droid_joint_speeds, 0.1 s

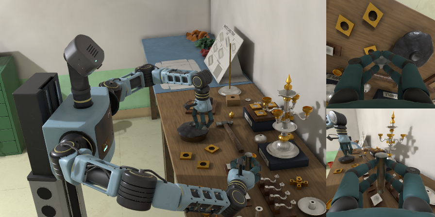R joints 97 35 -125 73 -140 -48 -37, 615 -40 184, 26 96 -4, 97 -26 3, 14, tips 18 -14 131, 19 17 130, -19 16 130, -19 -15 130. L joints 73 73 -66 107 87 -99 -23, 445 348 117, 0 0 -100, -56 83 0, 2, tips 19 11 130, 19 -7 131, -19 -10 130, -19 13 131. Torso joints 587. Base. Camera 528 -1170 967, -15 88 -45, 99 13 -6

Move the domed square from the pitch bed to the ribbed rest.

[0.00, 0.00, 0.00, 0.00, 0.00, 0.00, 0.00, 1.00, 0.000, 0.000, 0.000, 0.000, 0.000, 0.000, 0.000, 0.000, 0.000, 0.000, 0.000, 0.000, 0.07, -0.88, -0.08, -0.39, -0.26, -0.10, 0.74, 1.00, 0.000, 0.000, 0.000, 0.000, 0.000, 0.000, 0.000, 0.000, 0.000, 0.000, 0.000, 0.000, 0.000, 0.000, 0.000, 0.00]
